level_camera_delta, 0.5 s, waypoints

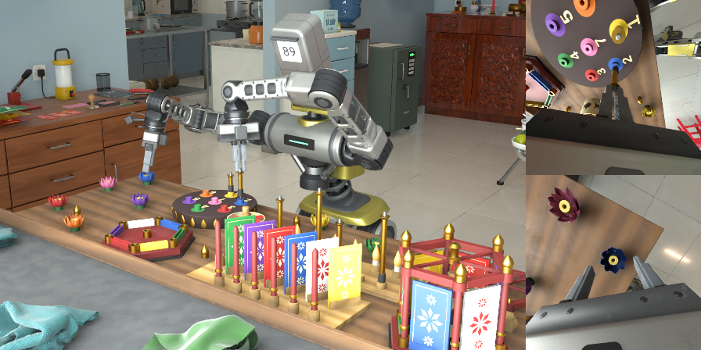R -374 614 2179, -21 98 0, 0 0 100, 70. L -66 536 1878, 6 98 -20, 97 0 26, 6. Base. Camera 680, 0 29 96, 100 1 0

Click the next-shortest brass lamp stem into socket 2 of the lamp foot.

R500500500500500500500 L500528499500500500494 B500500500
